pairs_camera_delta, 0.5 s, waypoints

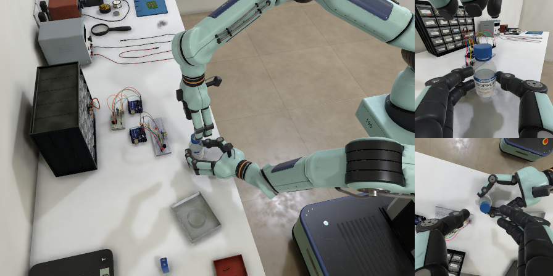R -38 -44 1058, -1 63 78, 42 71 -57, 60, tips 0 -42 176, 15 41 178, -15 41 178. L -34 40 1148, -76 -29 58, 61 -62 49, 39, tips 0 34 176, 15 -28 178, -15 -28 178. Camera 962, 0 -63 -78

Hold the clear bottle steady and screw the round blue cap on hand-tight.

R: position x=+0 y=-28 z=-35 rotation rx=+0.0 ry=-3.1 rz=-4.4 grip=-1 thumb thumb_x=+0 thumb_y=+0 thumb_z=+0 index index_x=+0 index_y=+1 index_z=+0 middle middle_x=+0 middle_y=+0 middle_z=+0 | L: position x=-61 y=+7 z=-33 rotation rx=-0.1 ry=-0.5 rz=-0.3 grip=-14 thumb thumb_x=+0 thumb_y=-20 thumb_z=-7 index index_x=+0 index_y=+17 index_z=-5 middle middle_x=+0 middle_y=+17 middle_z=-5
